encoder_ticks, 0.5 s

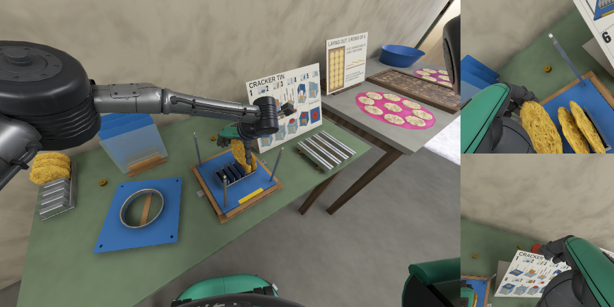R joints 111 28 -51 84 66 -115 44, 509 -131 553, 0 0 -100, 100 0 0, 96, tips 15 -12 123, 21 106 124, 4 106 125, -13 107 122, -28 104 102. L joints 103 -2 -109 83 67 -87 116, 495 -84 147, -2 0 -100, -88 -47 2, 94, tips 15 11 123, 21 -99 125, 4 -96 125, -12 -94 122, -28 -94 107. Torso joints 272. Base. Head -7 42. Camera 123 -10 545, 67 -9 -74, -12 -99 1
3313,2363,1471,2998,2798,743,2547,96,15,-12,123,21,106,124,4,106,125,-13,107,122,-28,104,102,3221,2031,805,2995,2812,1059,3366,94,15,11,123,21,-99,125,4,-96,125,-12,-94,122,-28,-94,107,272,0,0,2048,1969,2529

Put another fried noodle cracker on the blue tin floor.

3313,2364,1471,2999,2798,743,2547,96,15,-12,123,21,106,124,4,106,125,-13,107,122,-28,104,102,3070,2032,838,2947,2667,1049,3353,79,16,2,125,20,-89,127,4,-96,126,-12,-94,122,-28,-95,108,273,0,0,2048,1969,2527
